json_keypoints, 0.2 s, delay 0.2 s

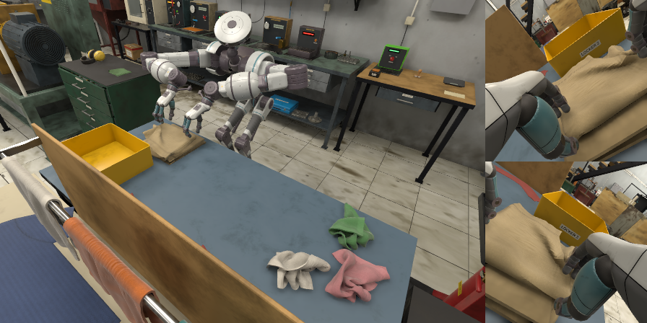R 768 -21 87, 14 1 -99, 99 5 14, 49, tips 21 24 153, 30 93 154, 6 94 154. L 761 199 84, 14 0 -99, -99 4 -14, 51, tips 21 -22 153, 30 -93 155, 6 -93 155. Base. Camera 1586 1126 825, -65 -45 -61, -60 80 5
{"right": {"points": [750.3, -21.9, 205.5, 733.6, -22.3, 81.8, 801.5, -18.8, 91.7], "thumb": [21.4, 24.1, 152.9], "index": [29.8, 92.8, 154.4], "middle": [5.7, 93.7, 154.4]}, "left": {"points": [743.9, 199.7, 202.5, 725.8, 201.0, 78.8, 795.6, 197.9, 88.6], "thumb": [21.2, -22.2, 153.3], "index": [29.8, -93.2, 154.8], "middle": [5.6, -93.2, 154.9]}, "base": [0.0, 0.0, 0.000]}

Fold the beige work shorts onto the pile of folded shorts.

{"right": {"points": [755.6, -23.2, 179.7, 737.3, -23.9, 56.1, 806.2, -20.3, 65.6], "thumb": [21.4, 23.1, 152.9], "index": [29.8, 93.8, 154.4], "middle": [5.5, 92.2, 154.4]}, "left": {"points": [749.0, 199.2, 178.5, 729.9, 200.7, 55.1, 798.6, 197.5, 63.9], "thumb": [21.1, -22.6, 153.3], "index": [29.8, -92.8, 154.8], "middle": [5.5, -92.9, 154.9]}, "base": [0.0, -0.1, 0.000]}
